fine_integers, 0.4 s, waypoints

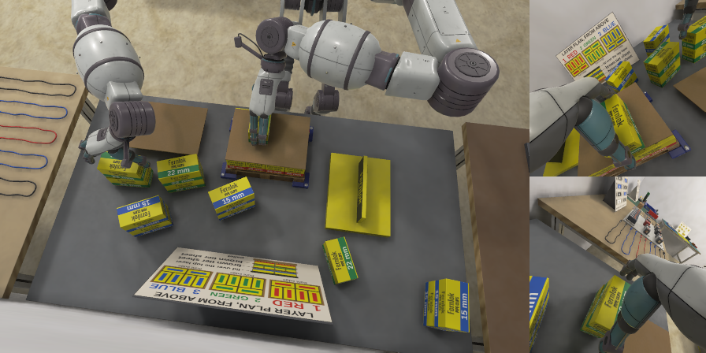R 685 -577 128, -1 1 -100, -6 -100 -1, 119, tips 21 -22 147, 30 138 148, 6 139 149. L 533 -176 153, -1 -2 -100, -100 6 0, 119, tips 22 13 152, 30 -131 152, 6 -124 155. Camera 1075 -135 1037, -38 -2 -93, -6 100 1
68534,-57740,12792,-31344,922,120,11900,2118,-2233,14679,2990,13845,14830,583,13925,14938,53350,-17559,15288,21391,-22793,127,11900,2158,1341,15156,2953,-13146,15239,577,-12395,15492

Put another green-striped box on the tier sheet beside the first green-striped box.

68560,-57746,10385,-31338,916,88,11900,2122,-2258,14664,2983,13853,14824,590,13931,14930,53359,-17562,15360,21391,-22794,129,10534,2274,-1648,15647,2901,-10982,15736,572,-11201,15555
